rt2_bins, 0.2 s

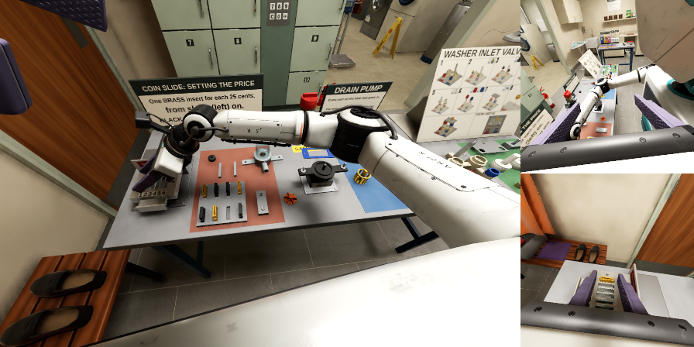R 486 232 74, 9 77 -63, 99 -11 0, 48. L 295 73 426, 7 -89 -45, -100 -9 3, 128. Base. Head -13 52. Camera 144 -16 451, 61 -14 -78, -22 -98 0

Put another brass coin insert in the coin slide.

0 127 117 141 128 128 128 159 128 128 128 128 128 128 0 128 128 128 128 128
